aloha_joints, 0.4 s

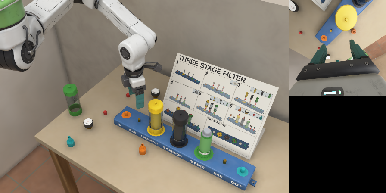R joints -11 98 111 118 -87 -67 117, 594 -247 208, 0 0 -100, -67 -74 0, 74. Torso joints 502. Base. Camera -144 -689 1002, 65 35 -68, 45 -89 -3
[-0.200, 1.710, 1.944, 2.051, -1.520, -1.174, 2.037, 0.79, 0.502, 0.000, 0.000, 0.000]

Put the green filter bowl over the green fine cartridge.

[-0.258, 1.562, 1.837, 2.061, -1.432, -1.338, 2.023, 0.79, 0.505, 0.000, 0.000, 0.000]
